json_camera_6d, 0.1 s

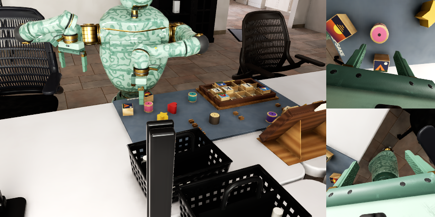R -416 -194 1316, -3 88 48, -93 -20 31, 110. L -98 -48 1300, -2 87 50, 2 50 -87, 66. Base. Camera 681, 3 -87 -49
{"right": {"position": [-0.416, -0.194, 1.316], "rotation": [-0.370, 0.438, -0.819, -0.928, -0.205, 0.310], "gripper": 0.110}, "left": {"position": [-0.098, -0.048, 1.300], "rotation": [0.999, 0.010, 0.030, 0.021, 0.497, -0.867], "gripper": 0.066}, "base": [0.000, 0.000, 0.000]}

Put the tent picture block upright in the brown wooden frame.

{"right": {"position": [-0.415, -0.195, 1.316], "rotation": [-0.370, 0.439, -0.819, -0.928, -0.203, 0.311], "gripper": 0.110}, "left": {"position": [-0.144, -0.039, 1.290], "rotation": [0.992, -0.034, 0.124, 0.125, 0.493, -0.861], "gripper": 0.066}, "base": [0.000, 0.000, 0.000]}
